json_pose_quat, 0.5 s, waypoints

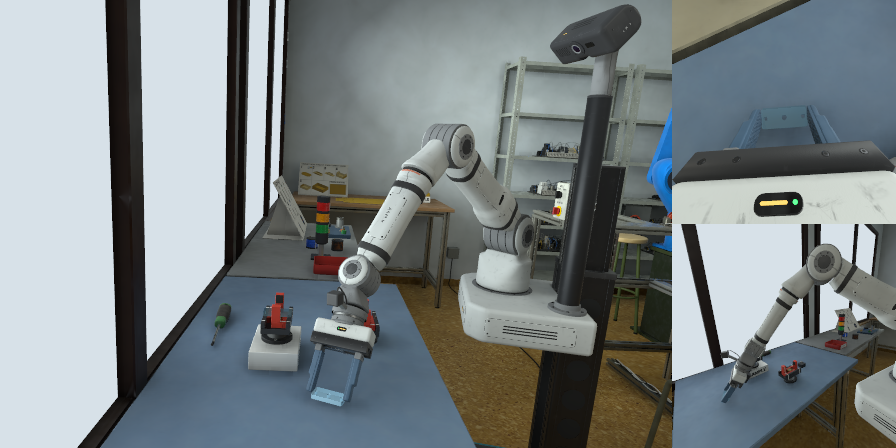R 435 603 26, 10 61 -79, 99 -16 0, 59. Base. Camera 295 1345 469, 19 -97 -18, -98 -20 6
{"arm": {"position": [0.435, 0.603, 0.026], "rotation": [0.212, -0.719, -0.614, -0.248], "gripper": 0.059}, "base": [0.000, 0.000, 0.000]}

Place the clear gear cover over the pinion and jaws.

{"arm": {"position": [0.427, 0.504, 0.136], "rotation": [0.231, -0.664, -0.674, -0.227], "gripper": 0.050}}
